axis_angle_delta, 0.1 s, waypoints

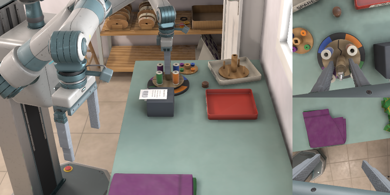R 515 -506 366, 0 0 -100, 0 -100 0, 128. L 432 383 91, 0 0 -100, 28 -96 0, 46. Base. Camera 1014 -1248 1031, -33 78 -53, 93 36 -5

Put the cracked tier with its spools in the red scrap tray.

right position: 0.0 0.0 0.0; rotation: 0.62 -0.79 0.00 0.1
left position: 0.0 0.0 0.1; rotation: -0.44 0.33 0.84 0.7; gripper: 0.0
base: 0.0 0.0 0.0
